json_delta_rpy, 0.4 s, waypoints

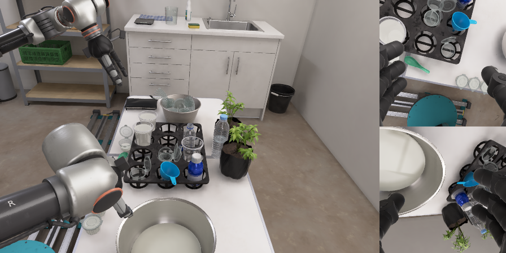R 402 -418 267, 36 35 -87, -6 94 35, 77, tips 0 -54 145, 23 41 146, 0 41 146, -23 41 146. L 554 -22 380, 35 -32 -88, -32 -92 21, 86, tips 0 54 146, 23 -50 147, 0 -50 147, -23 -50 147. Base. Camera 281 -874 741, 48 70 -53, 85 -53 6

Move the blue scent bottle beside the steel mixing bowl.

{"right": {"position": {"x": 54.9, "y": 44.9, "z": -30.3}, "rotation": {"roll": 1.5, "pitch": 1.1, "yaw": -5.5}, "grip": 0.47, "thumb": {"thumb_x": 0.0, "thumb_y": 14.7, "thumb_z": 0.0}, "index": {"index_x": 0.0, "index_y": -4.1, "index_z": 0.2}, "middle": {"middle_x": 0.0, "middle_y": -4.1, "middle_z": 0.2}, "ring": {"ring_x": 0.0, "ring_y": -4.1, "ring_z": 0.2}}, "left": {"position": {"x": -0.9, "y": -34.2, "z": -35.7}, "rotation": {"roll": -7.2, "pitch": -10.9, "yaw": -6.8}, "grip": 0.57, "thumb": {"thumb_x": 0.0, "thumb_y": -12.9, "thumb_z": -0.1}, "index": {"index_x": 0.0, "index_y": 8.2, "index_z": 0.0}, "middle": {"middle_x": 0.0, "middle_y": 8.2, "middle_z": 0.0}, "ring": {"ring_x": 0.0, "ring_y": 8.2, "ring_z": 0.0}}, "base": {"forward": -0.1, "left": 0.0, "turn_left": 0.0}}
